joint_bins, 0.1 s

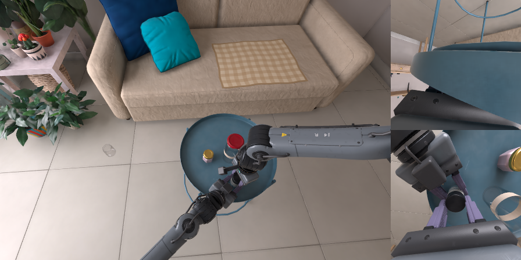R joints 93 36 -124 106 -58 -7 -129, 429 -204 583, 1 0 -100, 96 29 0, 43. L joints 7 3 -54 82 -3 -19 8, 428 -199 531, 54 -73 -43, 81 59 0, 44. Torso joints 182. Base. Head -6 58. Camera 228 -7 1300, 52 -5 -85, -10 -100 0

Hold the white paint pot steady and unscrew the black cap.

131 126 124 128 131 130 95 91 128 128 128 128 128 128 128 91 128 128 128 128 128 128
